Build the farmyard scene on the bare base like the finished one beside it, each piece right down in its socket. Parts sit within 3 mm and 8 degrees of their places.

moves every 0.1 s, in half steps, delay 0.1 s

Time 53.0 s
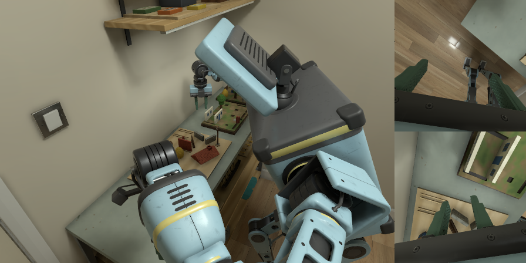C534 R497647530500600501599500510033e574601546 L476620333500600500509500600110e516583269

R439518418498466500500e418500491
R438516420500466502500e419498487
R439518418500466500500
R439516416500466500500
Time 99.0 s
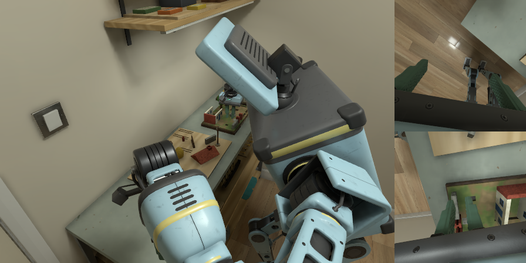C534 R534654518500600500407500537019e611596537 L476620333500600500509500600110e516583269

R424460427498466500500
R429460424498466500500
R430464420500464500500
R431476416500464500500
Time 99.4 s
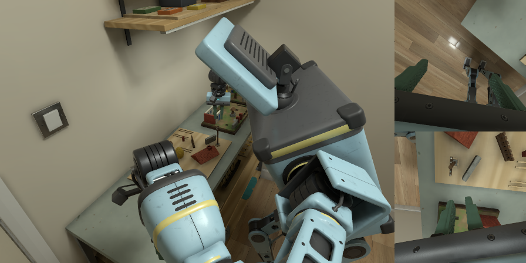C534 R518645502500600500401500512019e584599545 L476620333500600500509500600110e516583269

R431492416500464500500
R431508414500464500500
R432518412500464500500e372510467
R432520412500464500500e380512459
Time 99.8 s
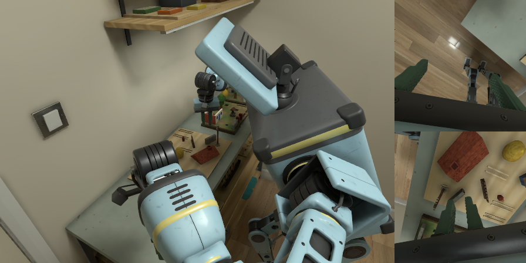C534 R502644484501600500401501484019e553603543 L476620333500600500509500600110e516583269

R432518412500464502503e387514448
R434520413500464502500
R434518413500464502500
R434520413500464500500
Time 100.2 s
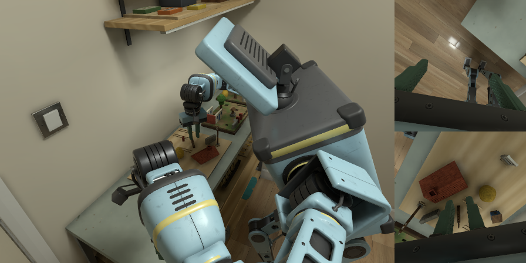C534 R488648464500600500409500458022e528606532 L476620333500600500509500600110e516583269

R434520411500462500500
R436518413500464502500
R434518413500464502500e434502419
R434520411500464502500
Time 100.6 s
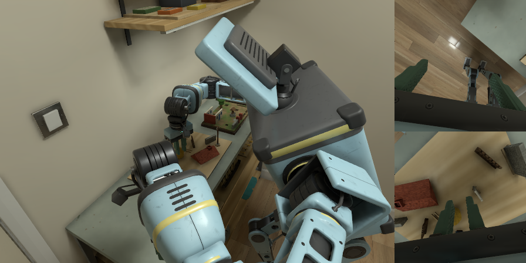C534 R473652445500600500424501435022e509609515 L476620333500600500509500600110e516583269

R434518413500464502500
R435516415498464501500
R443516425500468502500
R459516444500478500500
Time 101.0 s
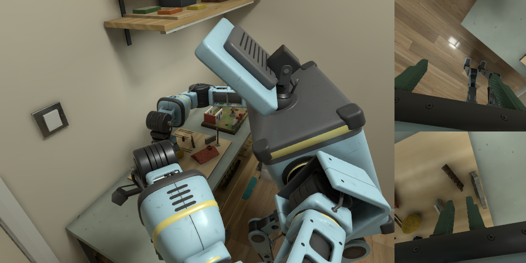C534 R459656426500600500445500417022e497610495 L476620333500600500509500600110e516584269

R472512464500486502500
R487506486
R496502499
R500500502500500500500
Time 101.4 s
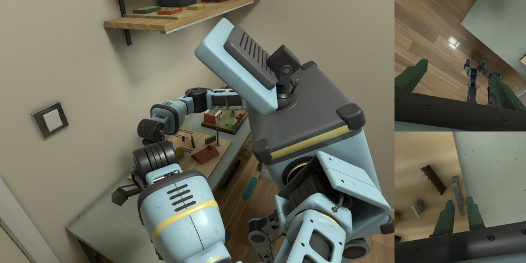C534 R454658419500600500452500412022e494610485 L476620333500600500509500600110e516584269

hold
hold
R501514502
R501528504
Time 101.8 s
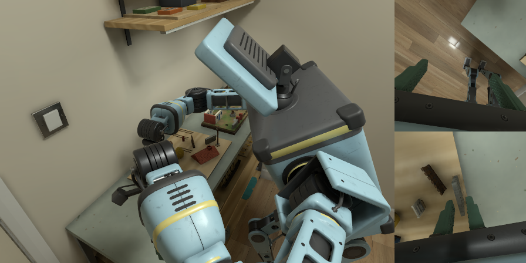C534 R454659419500600500452500412022e494610485 L476620333500600500509500600110e516584269

R501534504
R500532502
R500526500
R500516500
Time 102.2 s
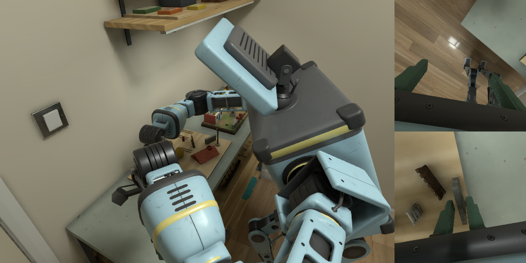C534 R454666420500600500452500412022e494613486 L476620333500600500509500600110e516584269

R500508500
hold
hold
R500500500500498500478
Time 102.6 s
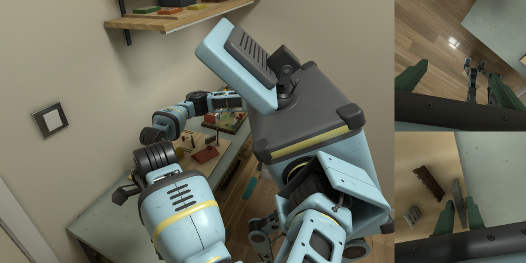C534 R454667420500600500452500412022e494615486 L476620333500600500509500600110e516584269

hold
hold
hold
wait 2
R500476500
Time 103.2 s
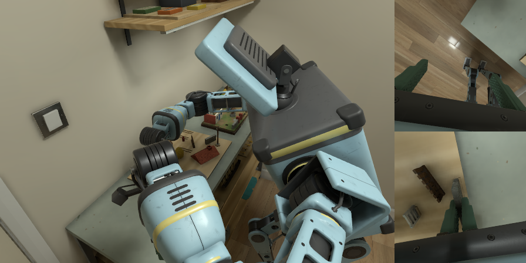C534 R454667420500600500453500412007e494615486 L476620333500600500509500600110e516584269

R501450502
R508426517
R516420535
R528434559
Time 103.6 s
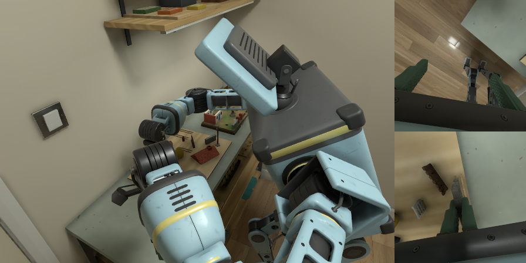C534 R455658421500600500453500412007e494610487 L476620333500600500509500600110e516584269

R540458578
R544474592500502498500
R546484594
R546486594e557490585
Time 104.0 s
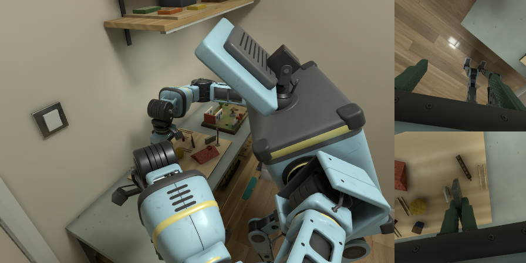C534 R463647437499600500453500412007e501606503 L476620333500600500509500600110e516584269

R546486593
R546486593500502500500
R547488597
R545484596
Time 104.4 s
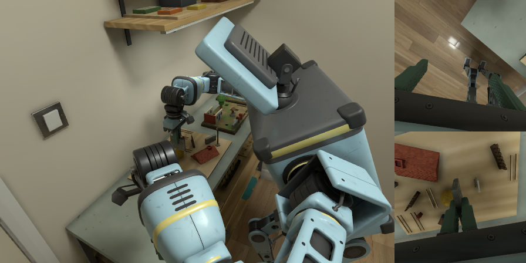C534 R473644458499600500452500412007e514604521 L476620333500600500509500600110e516583269

R544484594
R546484594
R546486593500502498500
R546486594
